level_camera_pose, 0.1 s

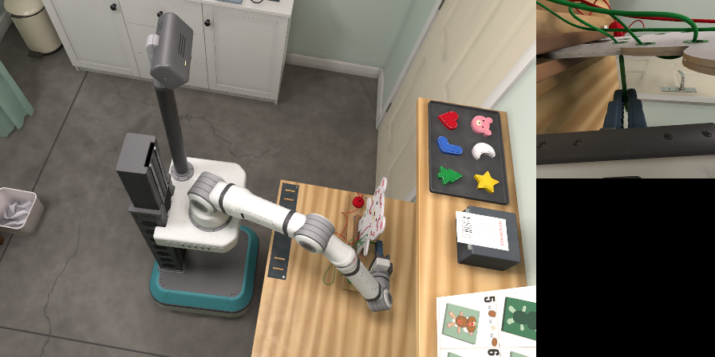R 509 1517 530, 18 25 95, 4 -97 25, 5. Base. Camera 1615, 6 89 46, 100 -7 0
R627879382518525595504403525005 B500500500

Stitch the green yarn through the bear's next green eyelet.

R630876382518512598502401512006
